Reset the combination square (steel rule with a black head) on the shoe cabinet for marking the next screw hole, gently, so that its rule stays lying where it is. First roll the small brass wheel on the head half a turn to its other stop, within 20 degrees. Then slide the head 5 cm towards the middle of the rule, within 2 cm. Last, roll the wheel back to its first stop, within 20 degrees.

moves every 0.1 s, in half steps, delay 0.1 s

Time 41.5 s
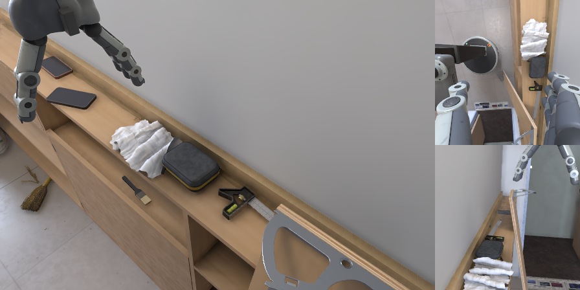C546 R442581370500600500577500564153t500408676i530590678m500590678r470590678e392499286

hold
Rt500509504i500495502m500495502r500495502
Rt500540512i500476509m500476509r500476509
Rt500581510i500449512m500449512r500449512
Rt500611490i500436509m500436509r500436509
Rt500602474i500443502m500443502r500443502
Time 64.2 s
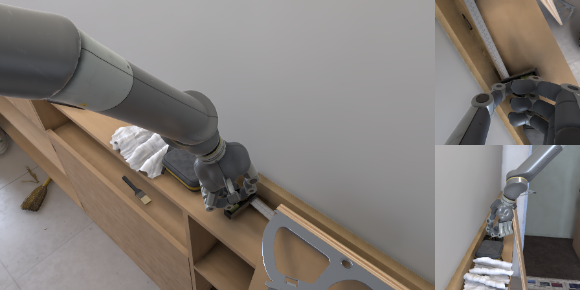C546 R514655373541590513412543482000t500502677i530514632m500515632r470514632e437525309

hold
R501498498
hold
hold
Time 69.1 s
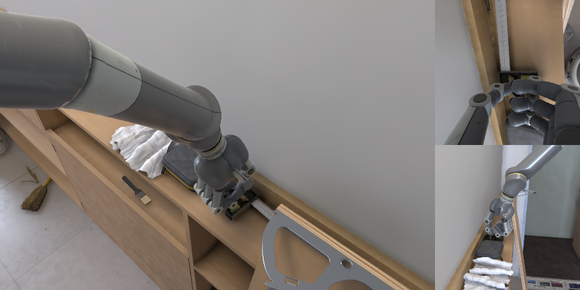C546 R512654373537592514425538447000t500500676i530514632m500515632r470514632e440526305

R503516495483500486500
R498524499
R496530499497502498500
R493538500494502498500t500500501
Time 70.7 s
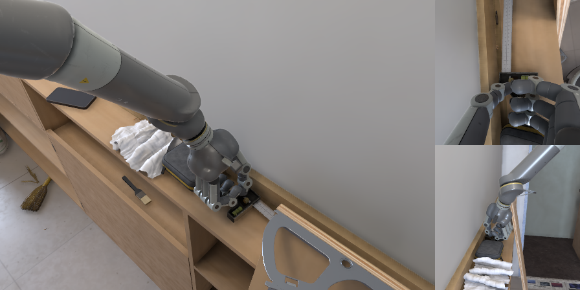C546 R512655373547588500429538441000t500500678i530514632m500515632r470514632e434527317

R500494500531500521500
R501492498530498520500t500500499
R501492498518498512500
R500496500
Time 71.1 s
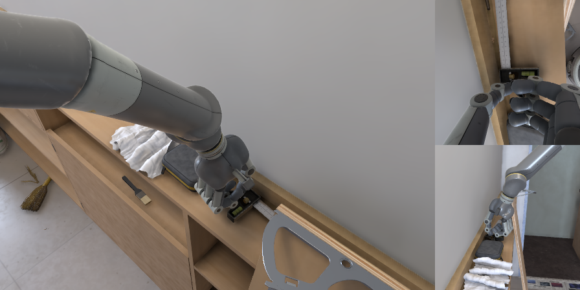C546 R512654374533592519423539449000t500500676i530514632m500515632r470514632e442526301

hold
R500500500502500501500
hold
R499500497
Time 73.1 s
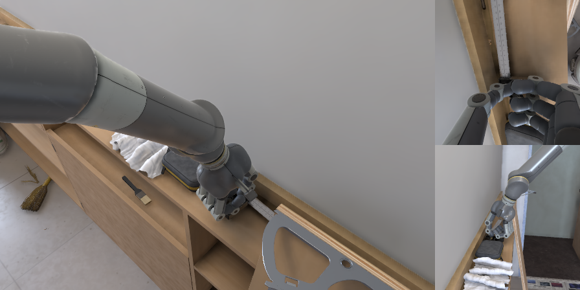C546 R513657372536591519424540449000t500501672i530514632m500515632r470514632e442527304

R489546505473500489500
R492546504475500490500
R493544503478502490500t500498505
R493544500480502491500t500496506
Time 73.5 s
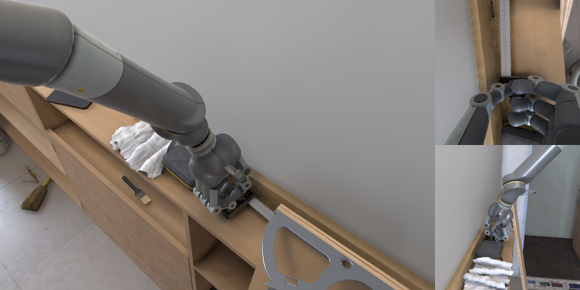C546 R512657374546589503428539442000t500503674i530514632m500515632r470514632e433527318

R497540498483502493500
R501528496491500496500t500495505
R503516495
R508502496499500504500t500495504
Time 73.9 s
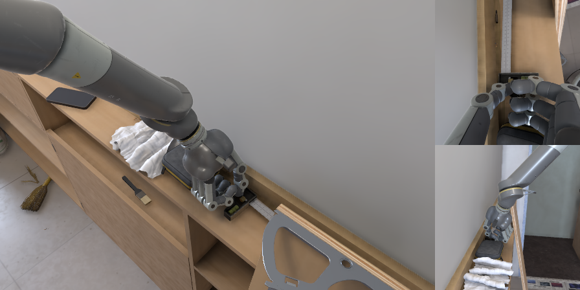C546 R510657374552585494431538438000t500502677i530514632m500515632r470514632e428529326

R508490496504502505500t500495504
R505488496515502510500t500496502
R501490496523500516500t500500499
R505492493526500518500t500501497
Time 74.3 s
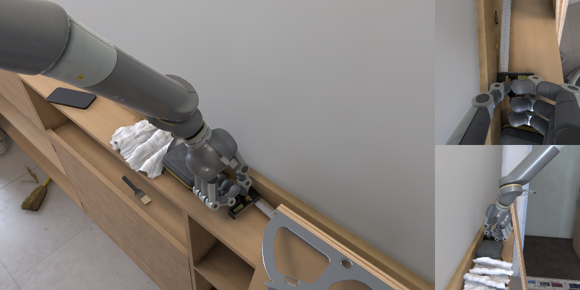C546 R511655374548588497429537441000t500496681i530514632m500515632r470514632e431528321

R505494496526498518500t500502496
R504494498528498519500t500503496
R502492497526500518500
R502494497518500510500
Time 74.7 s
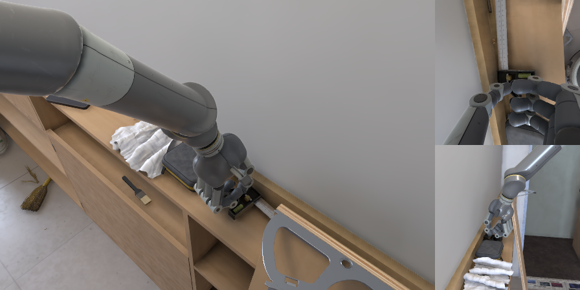C546 R512654374536592515424538448000t500498677i530514632m500515632r470514632e439525306

R500496500
hold
hold
hold
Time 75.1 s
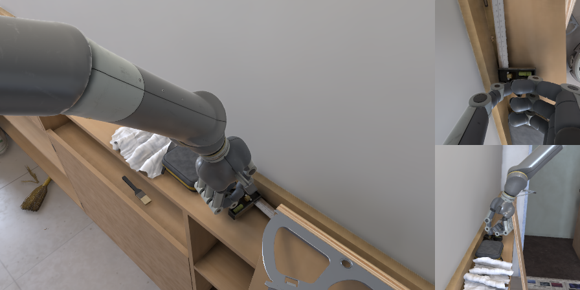C546 R512653374532592522422539451000t500500676i530514632m500515632r470514632e442525300

hold
R508504496501502503500
R517506490
R520508485502502501500
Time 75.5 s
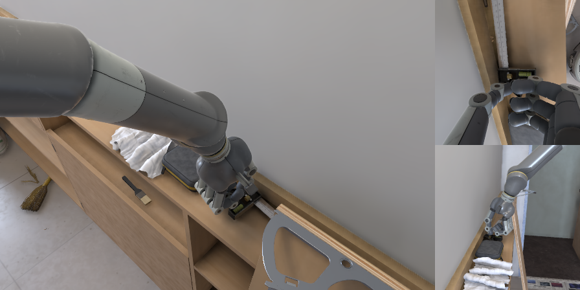C546 R513653373531592522422538451000t500500676i530514632m500515632r470514632e443526300

R515512489502502501500
R505522496
R497534501499500502500
R489540502
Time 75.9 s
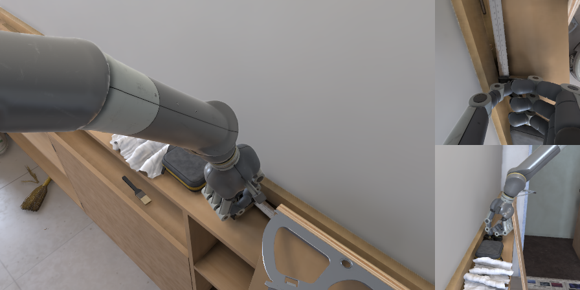C546 R516656371531592523421538453000t500500675i530514632m500515632r470514632e446528299

R482552502
R482554502t500500502
R482554502t500501503
R484554501493502503500
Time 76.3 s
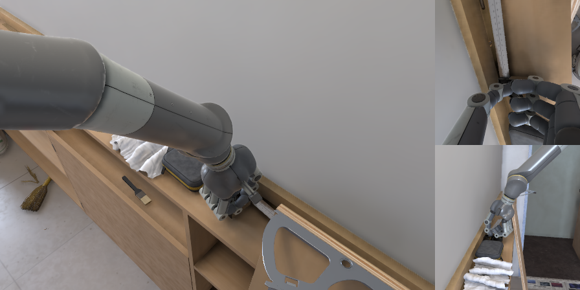C546 R515657372532592524421540453000t500500673i530514632m500515632r470514632e445528300

R487554501490502500500
R485552504481500496500
R487550505474500492500t500502504e466518586
R487550505472502491500t500502504
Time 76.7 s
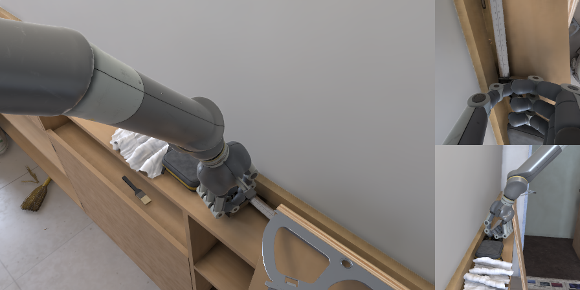C546 R513657373536591519423540451000t500500673i530514632m500515632r470514632e441527306

R488548504473502489500t500501504
R491548503475500490500
R493548503477500491500t500500503
R494546501478500493500t500500503
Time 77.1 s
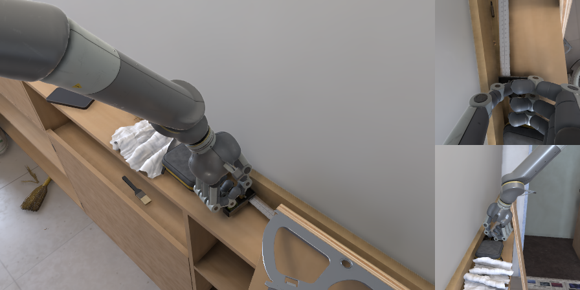C546 R512656375546589502427540444000t500501675i530514632m500515632r470514632e431528321

R497542498482502495500
R501530496489502498500t500499503e508520517
R503516495t500498503e515508496
R507504493499500504500
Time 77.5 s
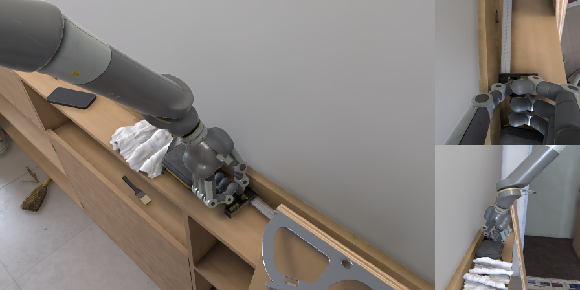C546 R511657376552585492430538440000t500502676i530514632m500515632r470514632e428531328

R508492496504500505500t500497502
R508488496515500510500t500499500
R507490493523500516500t500499499
R508492491526500518500t500500498
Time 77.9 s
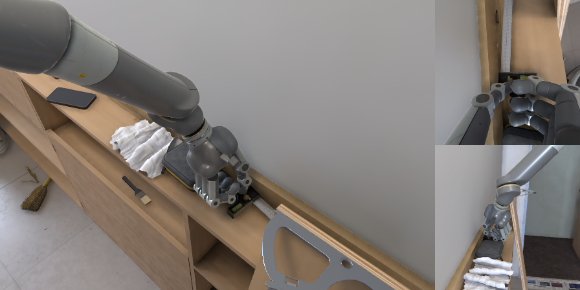C546 R512655375548588496428537442000t500500679i530514632m500515632r470514632e431529322

R509492494529500518500t500500498
R506494495529500518500
R507494493526500518500
R505494496517498511500
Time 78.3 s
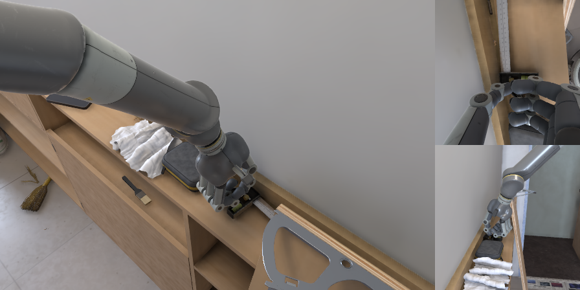C546 R514654374537592514423539450000t500500676i530514632m500515632r470514632e439526308

R503496499507498505500
hold
hold
hold
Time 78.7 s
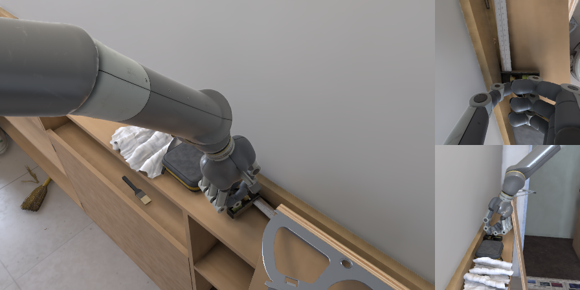C546 R514653374532592521421538452000t500500676i530514632m500515632r470514632e443526301

hold
R497506501487500491500
R497508498475500483500
R495506504470500480500
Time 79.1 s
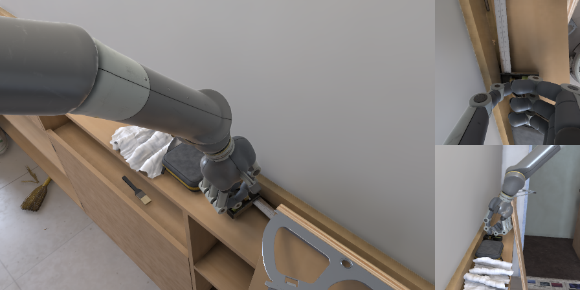C546 R514654373534592518422538451000t500500676i530514632m500515632r470514632e441526304

R499508502472502481500
R500516500482502488500
R497524501
R493530500497500498500
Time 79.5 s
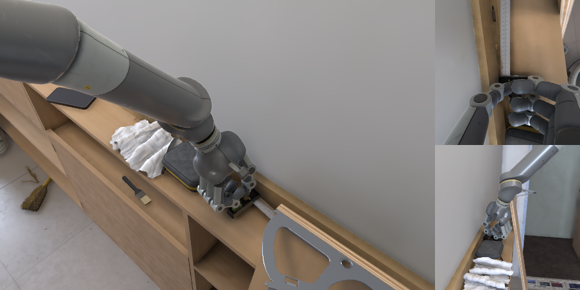C546 R514656373545589501426538444000t500500676i530514632m500515632r470514632e434528318

R487540501495500497500
R487542501491502496500
R492542502483500496500t500501501
R497538498482500495500
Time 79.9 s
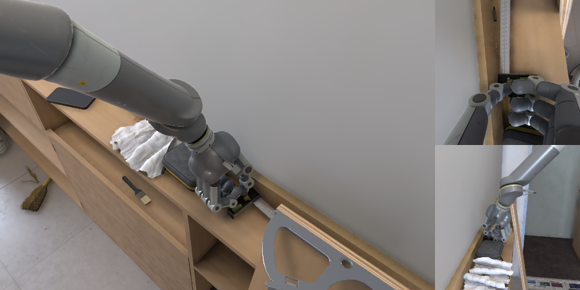C546 R512657375549587498428539443000t500499675i530514632m500515632r470514632e431529323

R497536498485502494500t500502501
R499526497489502498500
R501514496493500503500e513508499
R505500493498500503500t500502501e516498484
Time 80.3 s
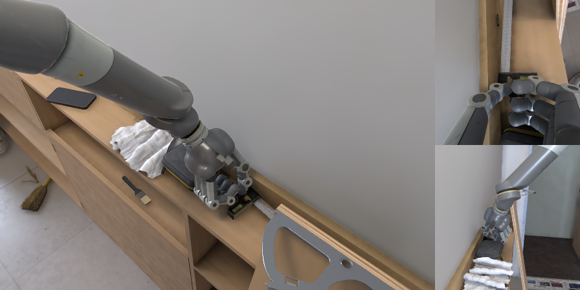C546 R512657375554584490430538439000t500499675i530514632m500515632r470514632e428532329

R507488493504500505500t500502501e513488475
R506484495517500511500t500501501e519480458
R503488495526500518500
R506492492530500520500t500499500
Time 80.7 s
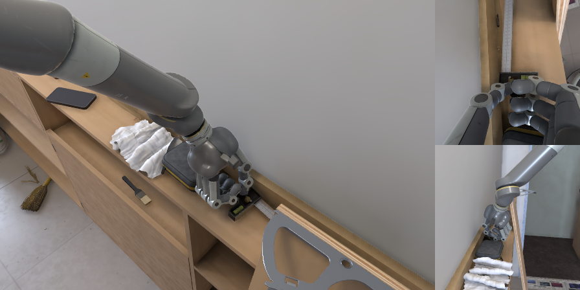C546 R513656374550586493428537441000t500501676i530514632m500515632r470514632e431529323

R506494495531500519500
R505492496532500520500
R505492496530498520500
R505494496518498512500
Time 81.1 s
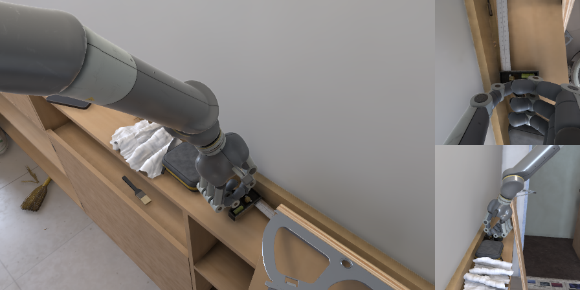C546 R514654374537592513422539450000t500500676i530514632m500515632r470514632e439526307

R503496499
hold
hold
hold
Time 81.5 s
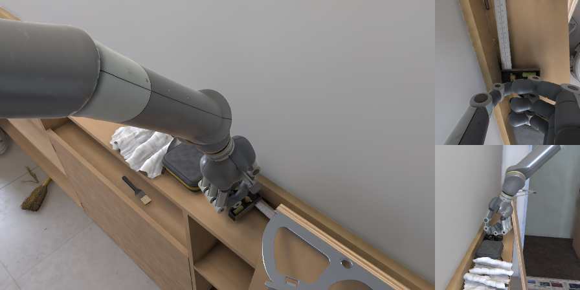C546 R514653374532592521421538452000t500500676i530514632m500515632r470514632e443526300

hold
R502504494502500501500
R506506485
R511508481502500501500
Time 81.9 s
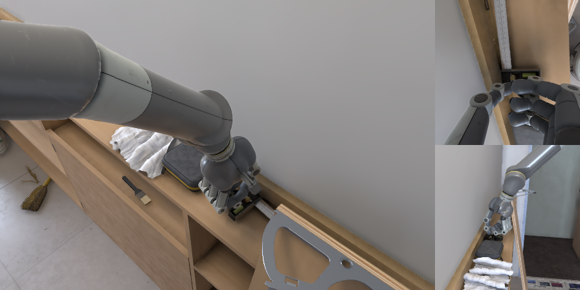C546 R515654373532592521421538453000t500500676i530514632m500515632r470514632e444527300

R509510484503500502500
R502522489
R495534497
R489542502
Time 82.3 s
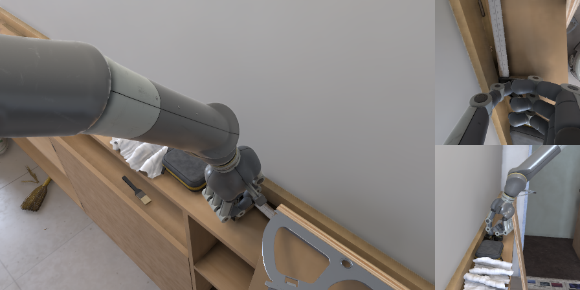C546 R516656370531592523420538453000t500500676i530514632m500515632r470514632e446528297

R483554503498500503500
R483556503t500500501
R484556501494500505500t500501501
R486554503491500503500t500502502
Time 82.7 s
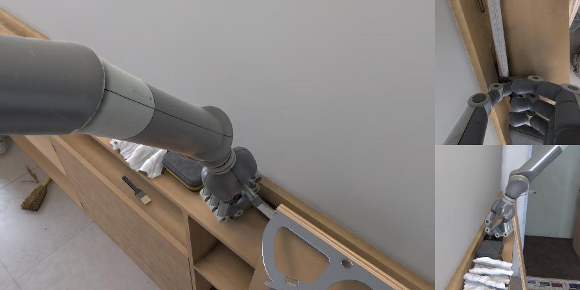C546 R515656371533591525421541454000t500499675i530514632m500515632r470514632e445528299

R485554504487500501500t500502502
R485552504481502496500t500502503
R487550505474502492500
R488550507471502490500
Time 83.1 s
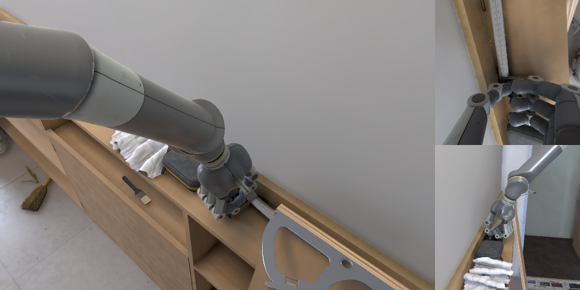C546 R514657372537591519423541451000t500498675i530514632m500515632r470514632e441527305

R488548507471500490500t500504502e465528587
R489548505472500491500e469530581
R492546504475500490500t500504501e477534569
R493544503477502491500t500504501e485534558
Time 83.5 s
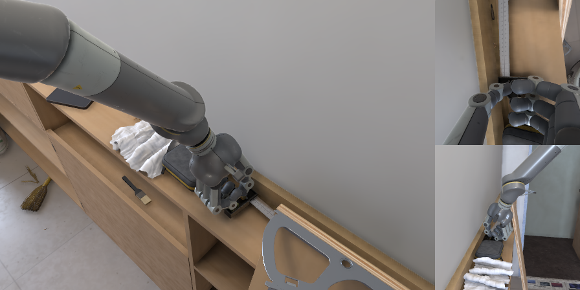C546 R512656374547588502428540444000t500499676i530514632m500515632r470514632e431528321

R497540498480502494500e496532541
R501526496t500502502e508520517
R502516494t500501502e514508497
R506502492e513500487
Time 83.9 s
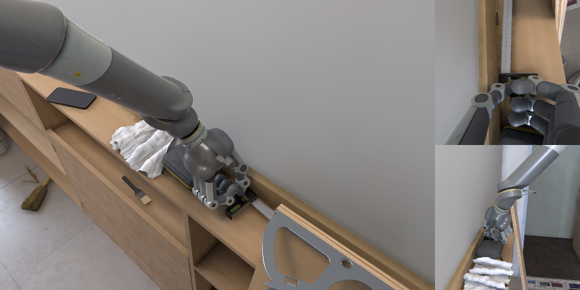C546 R511657375553584492430538439000t500502676i530514632m500515632r470514632e428530327

R506490495502500504500t500500501
R508488496515500510500
R505490496525500517500t500499499
R507492493528500519500t500498499
